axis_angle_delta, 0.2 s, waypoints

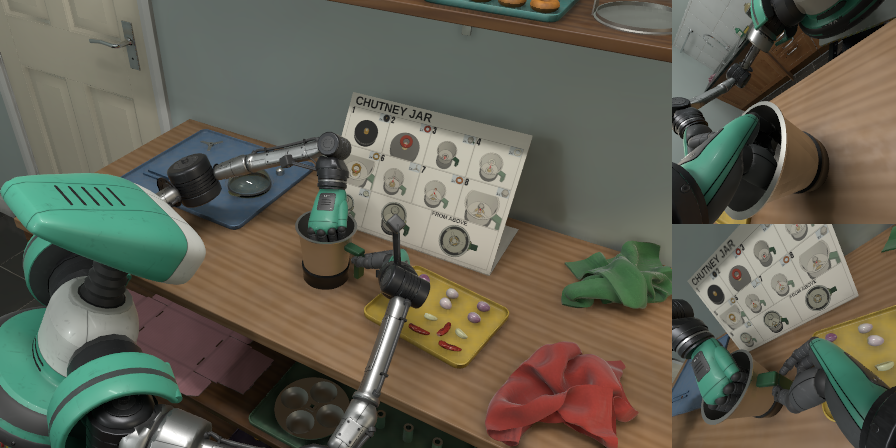R 637 -36 93, -35 85 -41, 93 25 -28, 9, tips 15 30 124, 15 63 125, 6 45 63, -10 43 56, -22 42 51. L 597 54 56, 7 -8 -99, 65 76 -2, 24, tips 15 -20 125, 15 -74 126, 7 -44 70, -10 -40 61, -22 -39 56. Base. Camera 160 -889 878, 36 73 -58, 90 -44 0

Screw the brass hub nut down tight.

right position: 0.0 0.0 0.0; rotation: -0.49 0.85 -0.18 0.1; gripper: 0.0; thumb: 0.1 1.2 -0.3; index: 0.2 -1.1 -0.3; middle: 0.0 0.0 0.0; ring: 0.0 0.0 0.0; little: 0.0 0.0 0.0
left position: 0.0 0.1 0.0; rotation: -0.55 -0.83 -0.01 2.1; gripper: 2.3; thumb: 0.0 0.0 0.0; index: 0.0 0.0 0.0; middle: 0.0 0.0 0.3; ring: 0.0 0.0 0.4; little: 0.0 0.0 0.2
base: 0.0 0.0 0.0
